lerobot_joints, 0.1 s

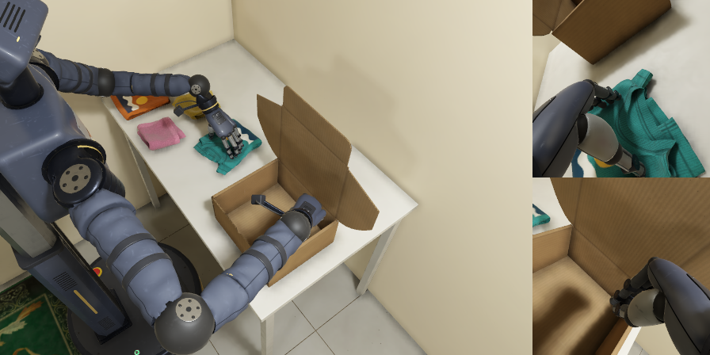R joints 103 89 -121 107 105 -31 -11, 474 -386 963, 1 22 -97, 94 34 9, 0, tips 13 41 124, 22 48 125, 4 51 125, -13 51 121, -28 53 109. L joints 36 26 -50 85 67 -65 -45, 503 56 808, 0 0 -100, -16 99 0, 96, tips 15 12 123, 21 -103 125, 4 -106 125, -13 -105 122, -28 -103 103. Torso joints 744. Base. Camera 79 -804 1933, 34 48 -81, 81 -58 0
{"right_j1.pos": 102.5, "right_j2.pos": 88.9, "right_j3.pos": -121.3, "right_j4.pos": 107.0, "right_j5.pos": 104.7, "right_j6.pos": -31.1, "right_j7.pos": -11.1, "right_grip.pos": 0, "right_thumb_x.pos": 12.6, "right_thumb_y.pos": 40.9, "right_thumb_z.pos": 124.1, "right_index_x.pos": 21.8, "right_index_y.pos": 48.3, "right_index_z.pos": 125.0, "right_middle_x.pos": 3.5, "right_middle_y.pos": 50.5, "right_middle_z.pos": 125.0, "right_ring_x.pos": -12.5, "right_ring_y.pos": 50.5, "right_ring_z.pos": 121.2, "right_little_x.pos": -27.8, "right_little_y.pos": 52.8, "right_little_z.pos": 109.2, "left_j1.pos": 35.6, "left_j2.pos": 25.5, "left_j3.pos": -50.1, "left_j4.pos": 85.1, "left_j5.pos": 67.5, "left_j6.pos": -64.9, "left_j7.pos": -45.3, "left_grip.pos": 100, "left_thumb_x.pos": 14.5, "left_thumb_y.pos": 11.7, "left_thumb_z.pos": 123.1, "left_index_x.pos": 20.8, "left_index_y.pos": -103.0, "left_index_z.pos": 125.1, "left_middle_x.pos": 4.4, "left_middle_y.pos": -105.6, "left_middle_z.pos": 125.1, "left_ring_x.pos": -12.7, "left_ring_y.pos": -105.4, "left_ring_z.pos": 122.1, "left_little_x.pos": -28.1, "left_little_y.pos": -102.8, "left_little_z.pos": 103.1, "t1.pos": 744.1, "forward.pos": 0.0, "left.pos": 0.0, "turn_left.pos": 0.0}

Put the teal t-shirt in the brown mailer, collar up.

{"right_j1.pos": 102.5, "right_j2.pos": 88.9, "right_j3.pos": -121.3, "right_j4.pos": 107.0, "right_j5.pos": 104.7, "right_j6.pos": -31.1, "right_j7.pos": -11.1, "right_grip.pos": 0, "right_thumb_x.pos": 14.4, "right_thumb_y.pos": 44.1, "right_thumb_z.pos": 123.5, "right_index_x.pos": 22.6, "right_index_y.pos": 50.7, "right_index_z.pos": 125.1, "right_middle_x.pos": 3.6, "right_middle_y.pos": 49.7, "right_middle_z.pos": 124.6, "right_ring_x.pos": -12.6, "right_ring_y.pos": 49.8, "right_ring_z.pos": 121.2, "right_little_x.pos": -27.8, "right_little_y.pos": 52.8, "right_little_z.pos": 109.2, "left_j1.pos": 35.8, "left_j2.pos": 25.4, "left_j3.pos": -50.0, "left_j4.pos": 84.7, "left_j5.pos": 67.6, "left_j6.pos": -64.9, "left_j7.pos": -45.5, "left_grip.pos": 100, "left_thumb_x.pos": 14.7, "left_thumb_y.pos": 11.8, "left_thumb_z.pos": 123.2, "left_index_x.pos": 20.8, "left_index_y.pos": -104.8, "left_index_z.pos": 124.5, "left_middle_x.pos": 4.4, "left_middle_y.pos": -105.8, "left_middle_z.pos": 125.0, "left_ring_x.pos": -12.6, "left_ring_y.pos": -105.5, "left_ring_z.pos": 122.0, "left_little_x.pos": -28.3, "left_little_y.pos": -104.2, "left_little_z.pos": 102.7, "t1.pos": 744.1, "forward.pos": 0.0, "left.pos": 0.0, "turn_left.pos": 0.0}
